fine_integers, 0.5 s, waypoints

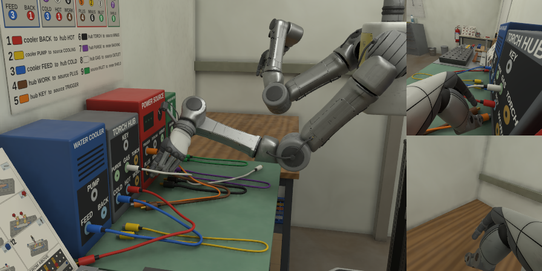R 505 -442 293, 37 21 -91, 43 -90 -3, 18, tips 15 27 134, 16 75 136, 7 47 80, -11 43 71. L 723 394 99, 58 26 -77, 44 -90 2, 10, tips 15 -32 134, 16 -69 135, 7 -47 80, -11 -43 72. Base. Camera 330 1410 507, 22 -94 -27, -97 -23 0
50511,-44211,29258,-28787,-6485,-6262,1756,1478,2736,13377,1643,7537,13551,674,4687,8033,-1051,4328,7126,72287,39442,9922,-27648,-6429,-9929,1027,1547,-3174,13405,1626,-6918,13533,710,-4724,8043,-1061,-4310,7155,0,0,0

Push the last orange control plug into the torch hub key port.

50449,-44207,29260,-28790,-6487,-6265,1751,1464,2748,13376,1604,7553,13594,667,4695,7997,-1052,4331,7111,72383,39404,7577,-27729,-6432,-10032,1050,1517,-3208,13421,1588,-6974,13538,705,-4712,8039,-1063,-4310,7165,8,-11,-3
